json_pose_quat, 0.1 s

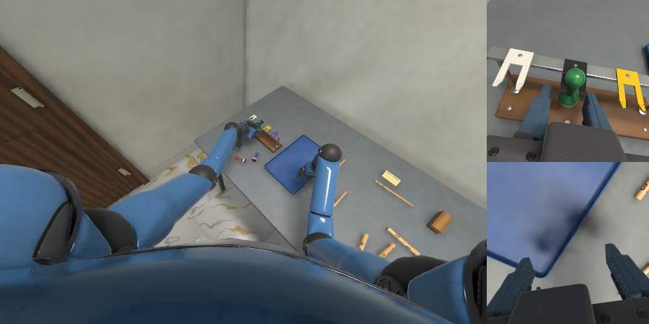R 476 -251 849, 0 0 -100, 0 -100 0, 94. L 766 19 844, 63 -53 -57, -65 -76 0, 42. Camera 98 9 1576, 51 7 -86, 14 -99 0
{"right": {"position": [0.476, -0.251, 0.849], "rotation": [0.000, 1.000, 0.000, 0.000], "gripper": 0.094}, "left": {"position": [0.766, 0.019, 0.844], "rotation": [0.159, 0.832, -0.305, 0.435], "gripper": 0.042}}

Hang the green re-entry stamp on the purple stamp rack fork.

{"left": {"rotation": [0.159, 0.833, -0.305, 0.434], "gripper": 0.012}}
